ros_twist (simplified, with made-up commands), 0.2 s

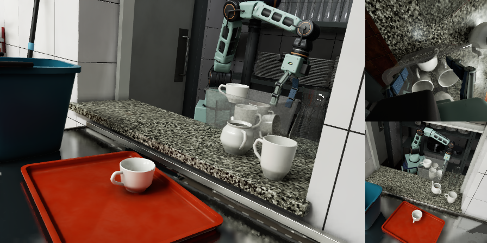R 424 247 138, 5 -16 -99, 81 -58 13, 118. Camera 1609 20 334, -96 -12 -26, -15 98 11

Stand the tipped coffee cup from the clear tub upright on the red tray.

twist: {linear: {x: 0.015, y: -0.005, z: -0.134}, angular: {x: 0.06, y: 0.02, z: -0.01}}
gripper: {position: 0.118}
